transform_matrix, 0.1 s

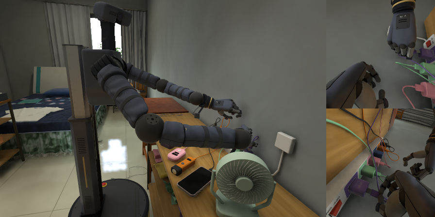R 697 -365 106, 91 8 -41, -7 100 5, 0, tips 16 38 107, 20 52 109, 6 45 62, -10 43 56, -22 42 51. L 685 -231 176, 77 4 -64, -42 78 -46, 10, tips 17 -30 106, 17 -65 108, 6 -44 74, -10 -40 66, -21 -39 60. Base. Camera 182 -942 442, 17 95 -28, 99 -17 3
right matrix: -0.408 -0.068 0.910 0.697 0.014 0.997 0.080 -0.365 -0.913 0.045 -0.406 0.106; gripper: 0.000; thumb: 0.016 0.038 0.107; index: 0.020 0.052 0.109; middle: 0.006 0.045 0.062; ring: -0.010 0.043 0.056; little: -0.022 0.042 0.051
left matrix: -0.478 -0.424 0.769 0.685 -0.627 0.778 0.038 -0.231 -0.615 -0.464 -0.638 0.176; gripper: 0.010; thumb: 0.017 -0.030 0.106; index: 0.017 -0.065 0.108; middle: 0.006 -0.044 0.074; ring: -0.010 -0.040 0.066; little: -0.021 -0.039 0.060
base: 0.000 0.000 0.000

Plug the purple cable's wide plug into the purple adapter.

right matrix: -0.411 -0.068 0.909 0.696 0.012 0.997 0.080 -0.365 -0.911 0.044 -0.409 0.102; thumb: 0.019 0.049 0.100; index: 0.022 0.041 0.101; middle: 0.006 0.045 0.063; little: -0.021 0.042 0.051
left matrix: -0.479 -0.424 0.769 0.686 -0.627 0.778 0.039 -0.232 -0.615 -0.463 -0.639 0.175; thumb: 0.017 -0.029 0.107
